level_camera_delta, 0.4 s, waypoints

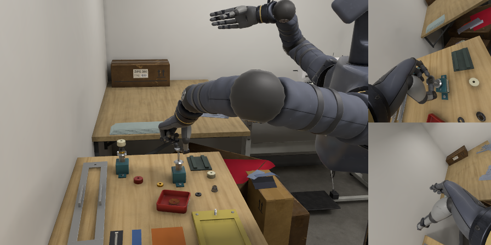R 118 84 1348, -96 17 -20, -20 4 98, 96, tips 15 -12 123, 21 106 124, 4 106 125, -13 107 122, -28 104 102. L -13 448 1021, -2 100 4, 52 4 -85, 14, tips 17 -26 107, 17 -65 108, 6 -44 66, -10 -41 59, -22 -41 54. Base. Camera 545, 0 33 94, 100 -1 0

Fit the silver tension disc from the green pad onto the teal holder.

R500500500 L499519500500500500496t499499499i501505498m500501500r499499500l500500500 B500500500
